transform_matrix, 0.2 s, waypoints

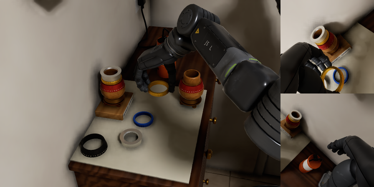R 405 -165 306, 0 0 -100, 100 0 0, 96, tips 15 -12 123, 21 106 124, 4 106 125, -13 107 122, -28 104 102. L 513 52 129, 2 0 -100, -95 30 -2, 53, tips 14 -1 124, 21 -69 125, 4 -70 126, -12 -63 122, -28 -65 110. Camera 466 739 622, 10 -79 -60, -99 -9 -5
right matrix: 0.001 1.000 -0.003 0.405 1.000 -0.001 0.000 -0.165 0.000 -0.003 -1.000 0.306; gripper: 0.096; thumb: 0.015 -0.012 0.123; index: 0.021 0.106 0.124; middle: 0.004 0.106 0.125; ring: -0.013 0.107 0.122; little: -0.028 0.104 0.102
left matrix: -0.303 -0.953 0.023 0.513 -0.953 0.303 -0.004 0.052 -0.003 -0.023 -1.000 0.129; gripper: 0.053; thumb: 0.014 -0.001 0.124; index: 0.021 -0.069 0.125; middle: 0.004 -0.070 0.126; ring: -0.012 -0.063 0.122; little: -0.028 -0.065 0.110

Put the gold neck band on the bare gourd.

right matrix: 0.000 1.000 -0.001 0.405 1.000 0.000 0.000 -0.165 0.000 -0.001 -1.000 0.306
left matrix: -0.348 -0.937 0.019 0.467 -0.938 0.348 -0.004 0.020 -0.003 -0.019 -1.000 0.140; gripper: 0.038; thumb: 0.014 -0.011 0.125; index: 0.021 -0.064 0.124; middle: 0.004 -0.065 0.125; ring: -0.012 -0.062 0.122; little: -0.028 -0.066 0.110
